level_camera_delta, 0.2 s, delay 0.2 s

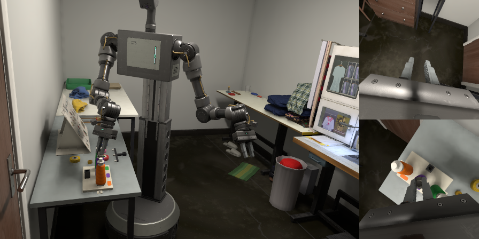R -336 600 1223, -16 92 -37, -91 0 41, 15. L 396 565 1244, 23 77 -60, -93 0 -36, 28. Base. Camera 750, 3 31 95, 100 -9 0

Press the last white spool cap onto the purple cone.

R500498500501500500492 L500500500
